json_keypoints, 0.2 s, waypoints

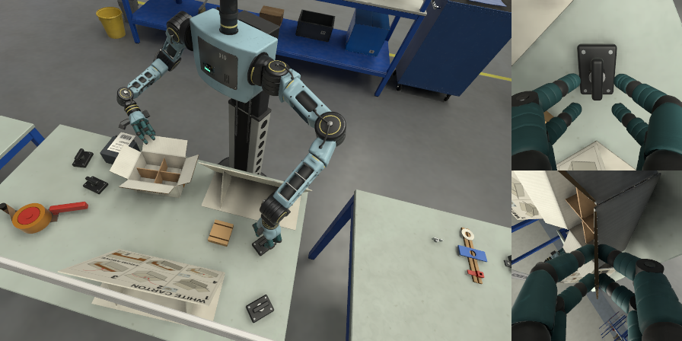R 397 -166 929, 22 86 -45, -49 -30 -82, 0, tips 19 -7 130, 19 6 131, -19 6 131, -19 -7 131. L 407 499 890, 0 0 -100, 25 97 1, 34, tips 19 25 131, 19 -25 131, -19 -25 131, -19 25 131. Base. Camera 762 636 1835, -49 -31 -81, -62 78 8
{"right": {"points": [369.9, -269.6, 983.5, 401.4, -162.8, 937.7, 391.7, -168.8, 921.3], "thumb": [18.6, -6.8, 130.1], "index": [18.6, 6.1, 130.6], "middle": [-18.6, 6.4, 130.7], "ring": [-18.6, -6.5, 130.6]}, "left": {"points": [406.4, 498.9, 1010.2, 413.5, 525.4, 890.3, 399.9, 473.6, 890.0], "thumb": [18.6, 25.1, 131.0], "index": [18.6, -24.6, 130.8], "middle": [-18.6, -25.1, 131.0], "ring": [-18.6, 25.4, 130.8]}, "base": [0.0, 0.0, 0.000]}

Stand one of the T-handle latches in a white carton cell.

{"right": {"points": [398.4, -290.8, 983.2, 415.6, -180.8, 937.4, 406.7, -188.0, 921.0], "thumb": [18.6, 16.3, 115.9], "index": [18.6, -27.1, 105.1], "middle": [-18.6, -26.9, 105.2], "ring": [-18.6, 27.5, 105.3]}, "left": {"points": [406.4, 499.0, 1010.1, 413.5, 525.6, 890.2, 399.8, 473.4, 890.0], "index": [18.6, -24.7, 130.7], "middle": [-18.6, -25.5, 131.3], "ring": [-18.6, 25.5, 130.7]}, "base": [-0.1, 0.1, 0.000]}
